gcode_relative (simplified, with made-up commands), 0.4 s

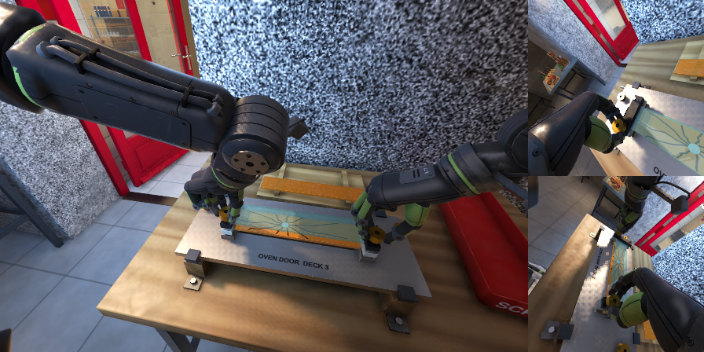R 374 -132 134, 1 0 -100, 27 96 0, 18, tips 17 31 124, 25 64 126, 7 64 126, -10 42 56, -21 41 51. L 373 141 134, -1 -1 -100, -54 -84 1, 18, tips 13 -30 124, 24 -63 125, 6 -62 124, -10 -42 57, -22 -42 51. Base. Camera 106 17 430, 79 15 -59, 18 -98 0

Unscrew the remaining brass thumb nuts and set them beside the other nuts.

T1 G91 G1 X0.0 Y-0.4 Z-1.2 A-0.1 B-0.3 C38.6 S2.7
T1 M100 (thumb) -1.3 -1.4 0.6
T1 M100 (ring) 0.2 1.8 -0.9
T2 G91 G1 X0.4 Y-0.9 Z0.2 A0.2 B-0.4 C38.4 S3.0
T2 M100 (ring) -0.7 -1.4 -1.4
